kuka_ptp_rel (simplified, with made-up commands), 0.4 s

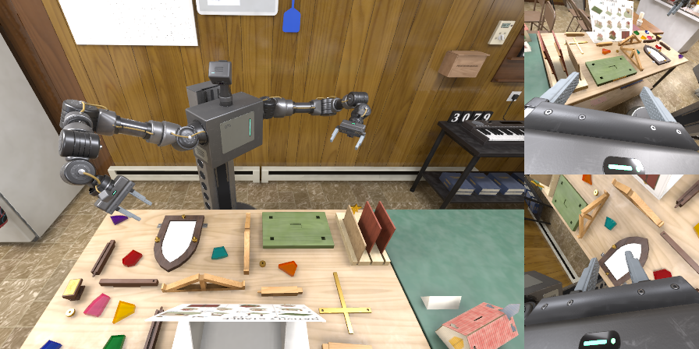R joints 30 123 -29 101 -58 57 -85, 329 -573 294, 33 48 -81, 27 -87 -41, 47. L joints 77 60 -47 91 -69 40 -120, 557 294 293, 18 -90 -39, -98 -20 0, 110. Torso joints 620. Base. Camera 993 -686 882, -56 56 -62, 70 71 1

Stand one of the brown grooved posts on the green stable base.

R: PTP_REL {A1 -12.91, A2 1.01, A3 -6.94, A4 -8.61, A5 -3.92, A6 -0.97, A7 -1.81}
